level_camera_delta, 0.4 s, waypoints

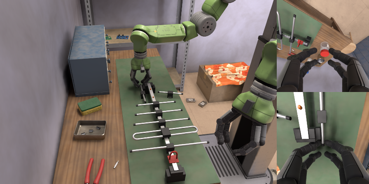R 6 645 974, 0 100 0, -99 0 -14, 8, tips 19 -11 146, 18 12 146, -18 11 146, -18 -12 146. L 245 474 416, -34 91 -25, 59 0 -81, 30, tips 19 23 147, 18 -23 146, -18 -22 146, -18 22 146. Base. Camera 683, 0 58 81, 100 1 0

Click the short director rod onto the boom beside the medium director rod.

R500499500500499499499t500500500i500500500m500494500r500506500 L500501499500500500501i500500500m500500500r500500500 B500499500
